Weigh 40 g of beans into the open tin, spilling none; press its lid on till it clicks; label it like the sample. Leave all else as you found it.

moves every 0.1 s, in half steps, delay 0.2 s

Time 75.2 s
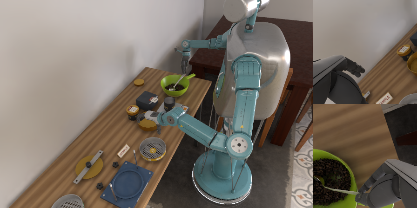C541 R535747620495539408504592539000t516540624i516555626m506544567e599687620 L475711449475595516580530448096t515512623i521394624m504394625e564677384

R502506500485512479500
R502504500493506489500
R500500502499502496500
R500500500
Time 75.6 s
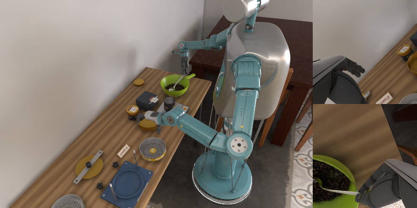C541 R535748620492528405522594526000t516540624i516555626m506544567e589685618 L475711449475595516580530448096t515512623i521394624m504394625e564677384

hold
hold
hold
hold
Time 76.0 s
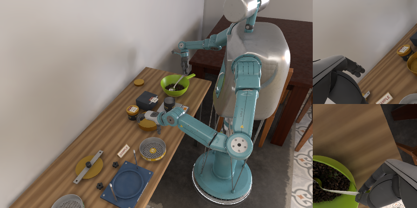C541 R535748620492529405523594526000t516540624i516555626m506544567e589685618 L475711449475595516580530448096t515512623i521394624m504394625e564676384

hold
hold
hold
hold
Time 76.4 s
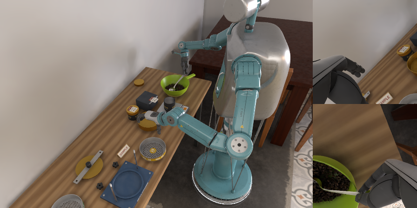C541 R535748620492529405523594526000t516540624i516555626m506544567e589685618 L475711449475595516580530448096t515512623i521394624m504394625e564676384

hold
R500502500
R500506500
R500508500
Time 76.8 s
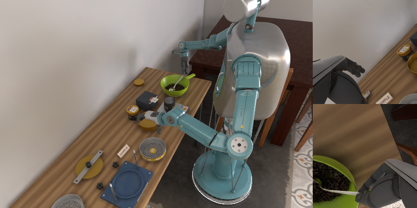C541 R535748620492529405523594526000t516540624i516555626m506544567e589685618 L475711449475595516580530448096t515512623i521394624m504394625e564676384

R500506500
R500504500
hold
hold
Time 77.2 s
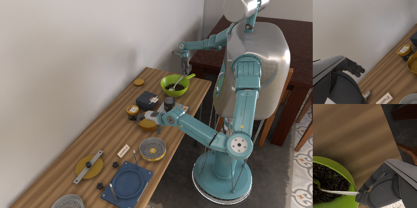C541 R536749620492529405523594526000t516540624i516554626m506544567e588685618 L475711448475595516580530448096t515512623i521394624m504394625e564676384

hold
hold
hold
hold
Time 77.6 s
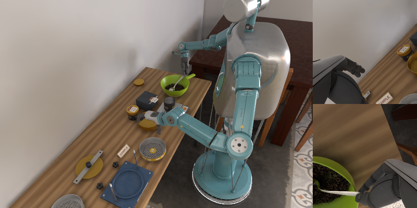C541 R535749620492529405523594526000t516540624i516554626m506544567e588686618 L475711448475595516580530448096t515512623i521394624m504394625e564676384

Rt500503499i501496499
Rt500501500i500499500
Rt500499500i500501500
Rt500499500
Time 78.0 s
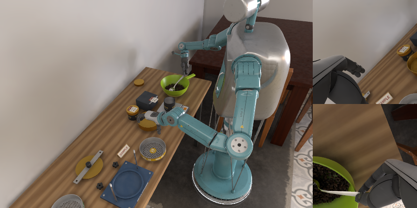C541 R536749620492529405523594526000t516539625i516554626m506544567e588686618 L475711448475595516580530448096t515512623i521394624m504394625e564676384

Rt500498500i500502500
Rt500498500i499503500
Rt500495500i499506500m500500501
Rt500493500i499508500m500499503
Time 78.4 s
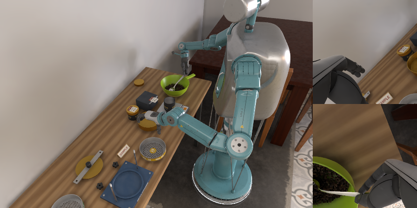C541 R536749620492529405523594526000t516537625i516556626m506544567e588686618 L475711449475595516580530448096t515512623i521394624m504394625e564676384

Rm500499505
Rm500499505
hold
Rm500500502
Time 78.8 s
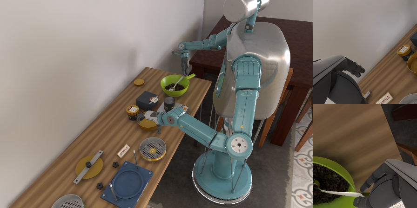C541 R536749620492529405523594526008t516531625i515563626m507543571e588686618 L475711449475595516580530448096t515512623i521394624m504394625e564676384

Rm500500502
hold
hold
hold
